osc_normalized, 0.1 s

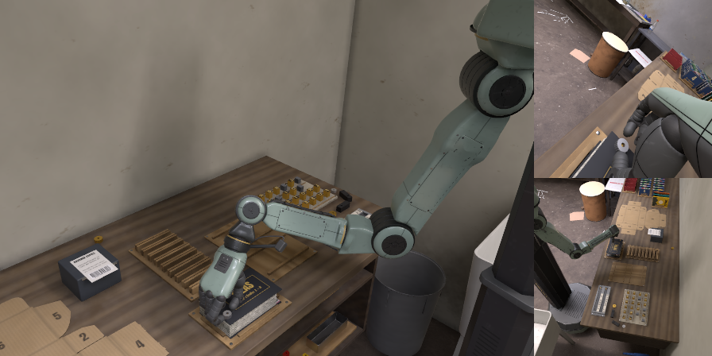R 315 497 52, 0 0 -100, -38 92 0, 15, tips 23 32 128, 23 80 130, 8 53 89, -13 49 79. Base. Camera -426 928 899, 71 -52 -48, -57 -82 3

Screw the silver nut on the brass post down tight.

[-0.004, 0.006, -0.001, 0.001, 0.000, 0.229, 0.74, 0.000, 0.000, 0.000, 0.000, 0.000, 0.000, 0.000, 0.000, 0.000, 0.000, 0.000, 0.000, 0.000, 0.000, 0.000]
